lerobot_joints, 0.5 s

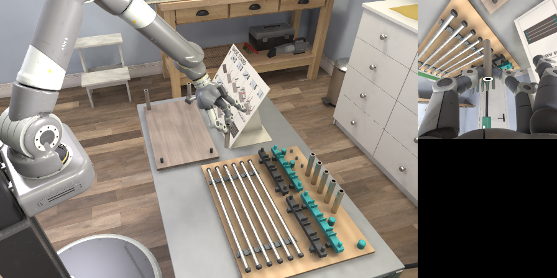R joints -23 33 -23 110 -40 35 -7, 640 -84 182, 25 -44 -86, 88 48 1, 12, tips 0 -18 175, 30 94 176, 0 18 178, -30 104 173. Torso joints 721. Base. Camera 49 -799 900, 45 62 -64, 81 -59 -1
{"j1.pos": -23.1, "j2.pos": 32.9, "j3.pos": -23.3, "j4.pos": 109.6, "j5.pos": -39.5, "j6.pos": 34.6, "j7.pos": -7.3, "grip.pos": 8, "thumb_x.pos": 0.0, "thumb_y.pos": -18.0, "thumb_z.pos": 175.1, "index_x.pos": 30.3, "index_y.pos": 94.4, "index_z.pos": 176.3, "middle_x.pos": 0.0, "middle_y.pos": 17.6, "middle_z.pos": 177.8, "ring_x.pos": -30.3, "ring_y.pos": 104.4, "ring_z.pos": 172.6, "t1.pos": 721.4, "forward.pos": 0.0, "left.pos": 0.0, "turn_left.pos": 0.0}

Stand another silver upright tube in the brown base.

{"j1.pos": -32.9, "j2.pos": 35.2, "j3.pos": -25.2, "j4.pos": 112.3, "j5.pos": -39.0, "j6.pos": 34.8, "j7.pos": 1.1, "grip.pos": 0, "thumb_x.pos": 0.0, "thumb_y.pos": -7.2, "thumb_z.pos": 170.8, "index_x.pos": 30.3, "index_y.pos": 94.4, "index_z.pos": 176.2, "middle_x.pos": 0.0, "middle_y.pos": -1.4, "middle_z.pos": 169.8, "ring_x.pos": -30.3, "ring_y.pos": 107.7, "ring_z.pos": 170.4, "t1.pos": 721.0, "forward.pos": -0.1, "left.pos": 0.0, "turn_left.pos": 0.0}
